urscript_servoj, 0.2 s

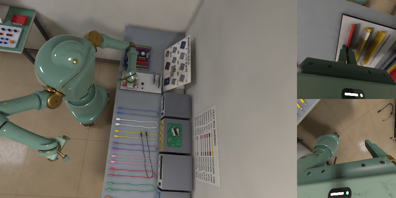R joints 38 143 -29 124 158 -84 25, 300 -458 276, 0 0 -100, 0 -100 0, 110. L joints 61 38 -57 120 116 -139 -38, 433 169 35, 0 1 -100, -36 93 1, 5. Torso joints 231. Base. Camera 630 -348 1371, -1 34 -94, 90 41 14
servoj([0.6589, 2.4992, -0.5123, 2.1673, 2.7655, -1.4741, 0.4395]) # right
rq_move(0) # right
servoj([1.0594, 0.6620, -0.9959, 2.0893, 2.0297, -2.4329, -0.6624]) # left
rq_move(244) # left
set_torso([0.231])
set_base([0.000, 0.000, 0.0000])

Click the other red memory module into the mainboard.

servoj([1.0691, 0.6637, -0.9991, 2.0908, 2.0389, -2.4332, -0.6568]) # left
rq_move(255) # left
